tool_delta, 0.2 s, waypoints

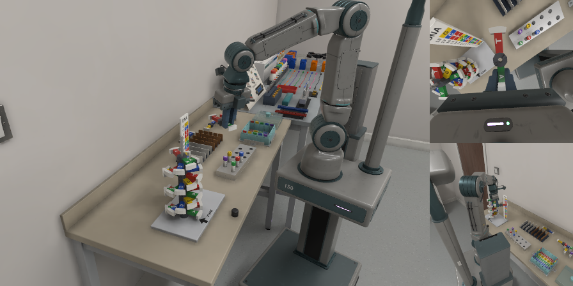R 50 409 935, -10 98 15, 81 0 59, 14. Base. Camera 1491, 1 46 89, 100 -2 0

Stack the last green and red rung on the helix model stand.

R461419456507500462486 B500500500
